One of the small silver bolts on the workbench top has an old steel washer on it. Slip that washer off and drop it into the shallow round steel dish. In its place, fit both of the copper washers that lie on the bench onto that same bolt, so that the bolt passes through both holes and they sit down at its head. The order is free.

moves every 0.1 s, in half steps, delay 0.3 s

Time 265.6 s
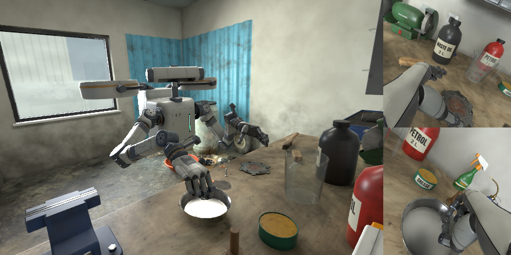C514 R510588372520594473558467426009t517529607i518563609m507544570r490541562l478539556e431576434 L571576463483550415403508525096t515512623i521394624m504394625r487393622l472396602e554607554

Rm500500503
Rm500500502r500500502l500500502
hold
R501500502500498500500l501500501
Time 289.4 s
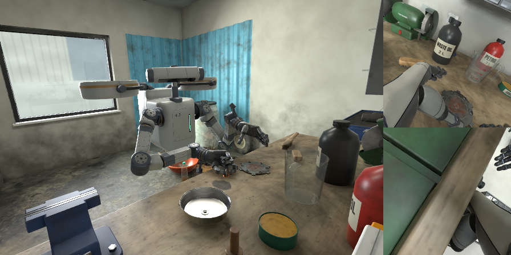C514 R536596428517511402599500517005t517533607i518562608m506544574r490540566l478539560e446588438 L571576463483550415403508525096t515512623i521394624m504394625r487393622l472396602e554607554

Rt500503500i500495500
Ri500495500
Rt501504500
Rt501500499i501499499
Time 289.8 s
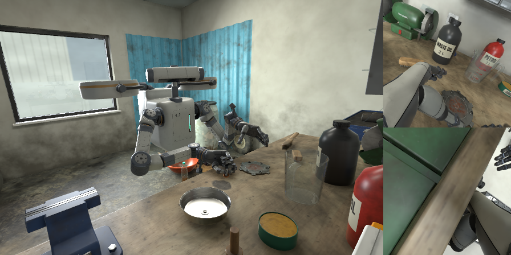C514 R536596428517511402599500517001t517534607i519556608m506544574r490540566l478539560e446588438 L571576463483550415403508525096t515512623i521394624m504394625r487393622l472396602e554607554

Rt501502497i501497497m500500498r500500498l501500498
Rt501503497i501496497m500500497r500500497
Rm500500497r500500497l501500497
Rt500504498i500496498m500500497r500500497
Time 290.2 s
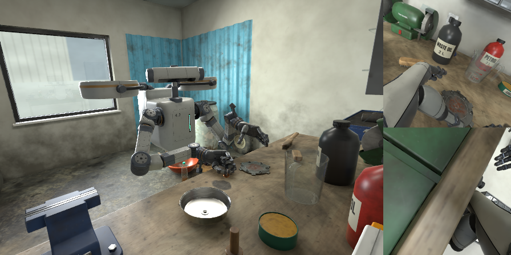C514 R536596428517511402599500517000t517536607i519554609m506544574r490540566l478539560e446588438 L571576463483550415403508525096t515512623i521394624m504394625r487393622l472396602e554607554

Rm500500497r500500497l501500497
Rm500500497r500500497
Rm500500497r500500497l500500498
Rm500500497r500500497l500500498
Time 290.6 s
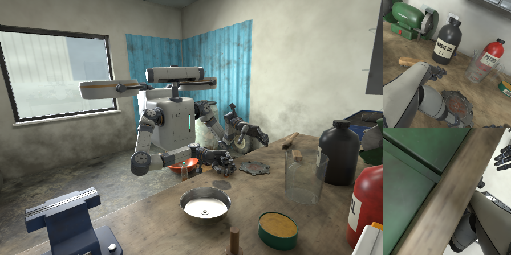C514 R536596428517511402599500517000t518536606i519552607m506544570r490540563l479539557e446588438 L571576463483550415403508525096t515512623i521394624m504394625r487393622l472396602e554607554

hold
Rm500500497r500501498l500501498
hold
hold
